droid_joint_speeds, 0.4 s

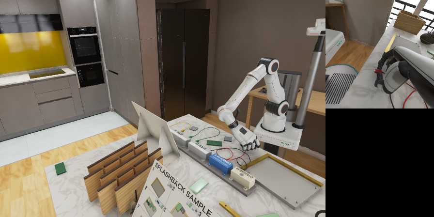R joints 28 22 113 7 89 -138, 427 -72 15, -33 9 -94, 29 96 -1, 0, tips 23 51 154, 32 80 157, 9 62 92, -14 58 82, -30 58 74. Torso joints 491. Base. Camera 1623 164 795, -72 -57 -40, -60 80 -4

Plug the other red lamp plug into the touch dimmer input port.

[0.15, -0.57, 0.25, 0.44, -0.22, 0.65, 1.00, 0.003, -0.003, 0.002, 0.000, 0.002, 0.000, 0.000, 0.004, -0.005, 0.000, 0.004, -0.003, -0.002, 0.003, -0.004, 0.000, 0.000, 0.000, 0.000]
